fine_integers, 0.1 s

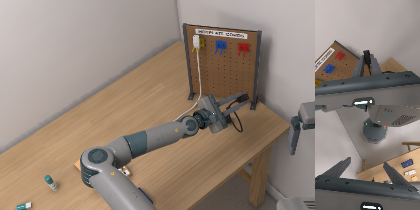R 345 -111 514, 0 0 -100, 0 100 0, 128. L 719 11 278, 51 -83 -22, -75 -31 -58, 23. Camera -189 218 1429, 63 7 -77, -6 -99 -14
34462,-11075,51441,-2,-31390,-24,12800,71902,1091,27822,15395,-16873,17968,2278

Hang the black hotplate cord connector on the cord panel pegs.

34441,-11099,51446,-1,-31404,-34,12800,72951,123,29434,16805,-14185,18905,42
